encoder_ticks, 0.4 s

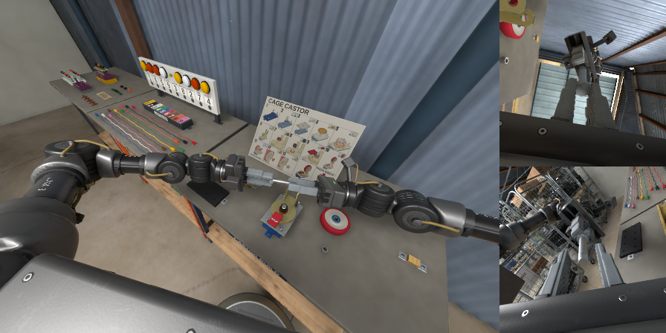R joints 76 48 -104 120 10 19 -81, 440 -31 224, 0 100 0, 86 0 -50, 34. L joints 71 49 -97 120 6 20 -23, 441 38 225, 0 -100 1, -1 1 100, 18. Torso joints 740. Base. Camera 129 19 597, 68 16 -72, 23 -97 0
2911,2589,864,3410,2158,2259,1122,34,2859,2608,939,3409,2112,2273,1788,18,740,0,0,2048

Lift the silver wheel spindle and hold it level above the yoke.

3013,2663,815,3416,2017,2279,1111,74,2857,2585,934,3251,2092,2476,1785,10,740,0,0,2048
